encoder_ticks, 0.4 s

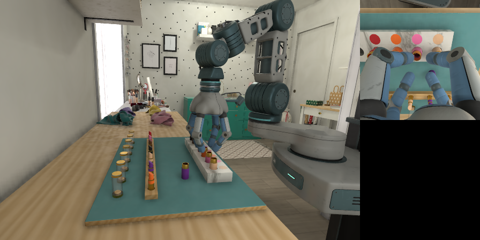R joints 38 -72 -6 132 0 54 -24, 410 43 99, 1 0 -100, 54 84 1, 37, tips 0 -28 158, 28 0 157, 0 28 158, -28 0 157. Torso joints 483. Base. Camera 466 597 282, 5 -98 -20, -100 -5 2
2482,1231,1983,3546,2048,2660,1780,37,0,-28,158,28,0,157,0,28,158,-28,0,157,483,0,0,2048

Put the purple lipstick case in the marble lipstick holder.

2407,1306,2113,3414,2049,2663,1779,37,0,-28,158,28,0,157,0,28,157,-28,0,157,483,0,0,2048
